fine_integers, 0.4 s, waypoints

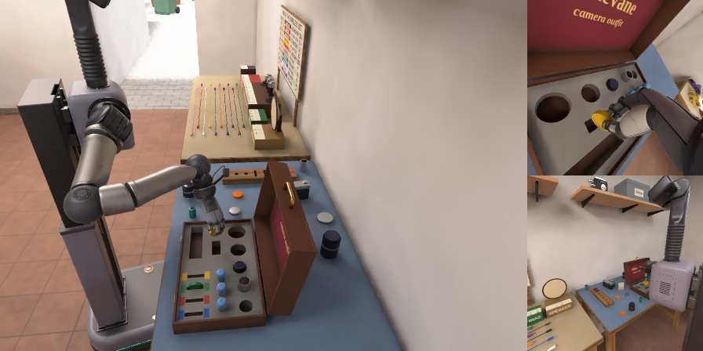R 316 -405 109, 4 21 -98, 12 -97 -20, 4, tips 13 30 104, 19 46 105, 5 46 105, -8 36 47. Base. Camera 153 -1141 803, 32 77 -56, 93 -36 4
31613,-40474,10893,-29284,-1665,-792,359,1275,3009,10411,1932,4641,10519,514,4614,10502,-826,3560,4729,0,0,0

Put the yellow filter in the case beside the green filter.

23908,-48805,9769,-29208,2667,-749,0,1382,4113,10059,1822,4035,10297,438,4056,10251,-822,3484,4802,13,-12,4
